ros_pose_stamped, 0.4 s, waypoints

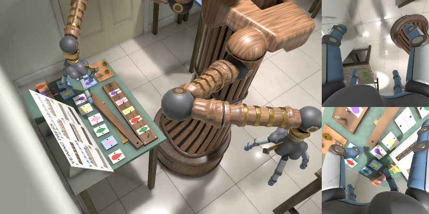R 680 -223 142, -1 -1 -100, 100 4 -1, 89, tips 0 -59 179, 141 0 162, 0 50 179, -141 0 162. L 156 625 344, 1 0 -100, 67 -74 1, 195, tips 0 110 179, 110 0 179, 0 -110 179, -110 0 179. Camera 831 804 1383, -31 -47 -83, -88 48 6
right_pose: {position: {x: 0.6801, y: -0.2226, z: 0.1417}, orientation: {x: 0.692, y: 0.722, z: -0.004, w: 0.000}}
right_gripper: {position: 0.0892}
right_thumb: {thumb_x: 0.0000, thumb_y: -0.0585, thumb_z: 0.1793}
right_index: {index_x: 0.1413, index_y: 0.0000, index_z: 0.1618}
right_middle: {middle_x: 0.0000, middle_y: 0.0503, middle_z: 0.1793}
right_ring: {ring_x: -0.1413, ring_y: 0.0000, ring_z: 0.1618}
left_pose: {position: {x: 0.1556, y: 0.6247, z: 0.3443}, orientation: {x: 0.933, y: 0.360, z: 0.003, w: 0.002}}
left_gripper: {position: 0.1954}
left_thumb: {thumb_x: 0.0000, thumb_y: 0.1098, thumb_z: 0.1788}
left_index: {index_x: 0.1099, index_y: 0.0000, index_z: 0.1788}
left_middle: {middle_x: 0.0000, middle_y: -0.1099, middle_z: 0.1788}
left_ring: {ring_x: -0.1098, ring_y: 0.0000, ring_z: 0.1788}

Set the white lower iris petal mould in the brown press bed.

right_pose: {position: {x: 0.6792, y: -0.2229, z: 0.1330}, orientation: {x: 0.692, y: 0.722, z: -0.001, w: 0.001}}
right_gripper: {position: 0.0691}
right_thumb: {thumb_x: 0.0000, thumb_y: -0.0474, thumb_z: 0.1791}
right_index: {index_x: 0.1463, index_y: 0.0000, index_z: 0.1578}
right_middle: {middle_x: 0.0000, middle_y: 0.0483, middle_z: 0.1791}
right_ring: {ring_x: -0.1463, ring_y: 0.0000, ring_z: 0.1578}
left_pose: {position: {x: 0.1487, y: 0.6258, z: 0.3449}, orientation: {x: 0.931, y: 0.364, z: 0.000, w: 0.000}}
